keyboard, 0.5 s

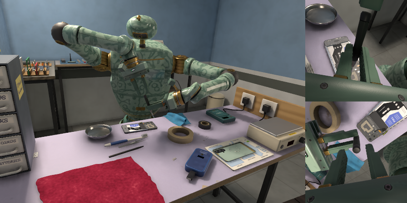R -30 242 792, 40 91 -8, -90 40 15, 32. L 7 311 786, -90 42 15, 18 2 98, 13. Base. Camera 419, 2 34 94, 100 -5 0

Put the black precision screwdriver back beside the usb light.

R> a2 r5 w1 L> x3
